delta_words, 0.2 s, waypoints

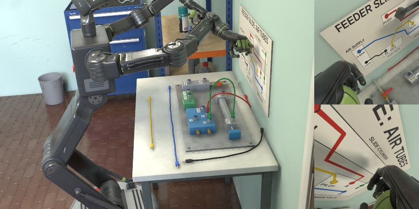R 327 666 1698, 15 88 -44, 81 -37 -46, 16, tips 17 25 107, 17 68 108, 7 44 74, -10 40 66, -21 39 59. L 174 627 2070, -3 98 -21, -99 -1 14, 16, tips 17 -25 106, 17 -69 108, 6 -43 74, -10 -41 66, -22 -39 60. Base. Camera 1802, -4 46 89, 100 8 0

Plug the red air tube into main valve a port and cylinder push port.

R left 1 up 1 tipaway 0 open 1t500500500i500500500m500500500r500500499l500500499 L left 1 up 1 open 1t500501500i500500500m500500500r500500500l500500500
